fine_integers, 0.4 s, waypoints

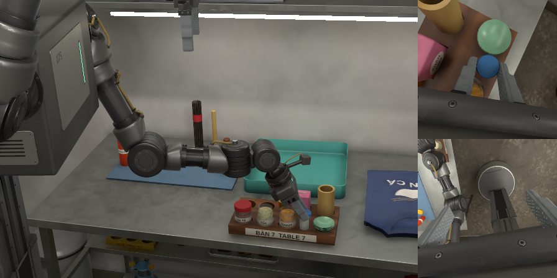R 382 31 657, 0 0 -100, 0 -100 0, 110. L 635 281 79, 50 2 -86, 4 -100 0, 32. Base. Camera 531 -1203 1004, -9 90 -42, 100 8 -5
38220,3135,65700,-31415,13,-24,11000,63485,28146,7935,-30172,-612,-8176,3150,0,0,0

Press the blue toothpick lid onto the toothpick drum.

38500,3247,65656,-31423,13,6,11000,63954,28262,7990,-30840,-600,-5247,2167,20,1,-1
